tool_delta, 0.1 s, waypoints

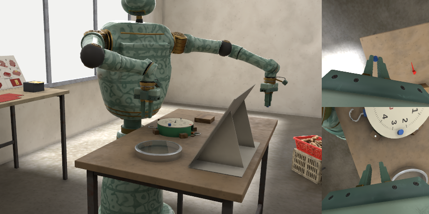R -58 350 1487, -1 100 0, 94 1 -35, 23. L 614 363 1870, 0 100 0, -76 0 -65, 13. Base. Camera 458, 0 21 98, 100 -2 0

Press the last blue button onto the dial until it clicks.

R500500500499500501500 L500500500500499500487 B500484514
